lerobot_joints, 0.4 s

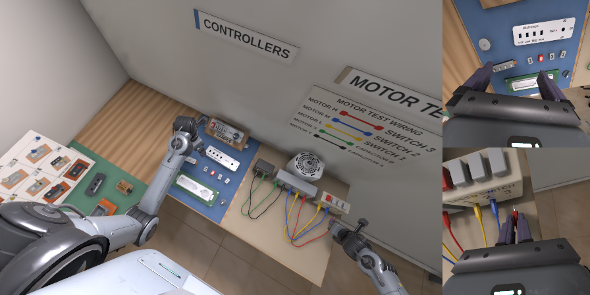R joints 16 59 -61 77 -16 -20 -96, 432 -460 53, 43 -3 -90, -6 -100 0, 11. L joints -2 -1 4 103 14 -99 141, 420 273 180, 3 -6 -100, -37 -93 4, 94. Torso joints 654. Base. Camera 209 26 959, 32 17 -93, 47 -88 0
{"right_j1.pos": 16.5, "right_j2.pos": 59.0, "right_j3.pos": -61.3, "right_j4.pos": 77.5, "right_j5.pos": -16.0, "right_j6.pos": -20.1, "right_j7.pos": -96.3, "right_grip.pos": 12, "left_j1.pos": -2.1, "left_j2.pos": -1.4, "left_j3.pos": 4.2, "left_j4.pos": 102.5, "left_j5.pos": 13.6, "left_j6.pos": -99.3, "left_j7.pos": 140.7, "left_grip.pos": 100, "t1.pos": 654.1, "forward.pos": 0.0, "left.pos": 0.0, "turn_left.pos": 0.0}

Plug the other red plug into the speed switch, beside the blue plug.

{"right_j1.pos": 17.7, "right_j2.pos": 58.5, "right_j3.pos": -61.9, "right_j4.pos": 76.2, "right_j5.pos": -16.8, "right_j6.pos": -18.3, "right_j7.pos": -98.7, "right_grip.pos": 1, "left_j1.pos": -2.1, "left_j2.pos": -1.4, "left_j3.pos": 4.2, "left_j4.pos": 102.5, "left_j5.pos": 13.6, "left_j6.pos": -99.4, "left_j7.pos": 140.7, "left_grip.pos": 100, "t1.pos": 654.1, "forward.pos": -0.1, "left.pos": 0.0, "turn_left.pos": 0.0}
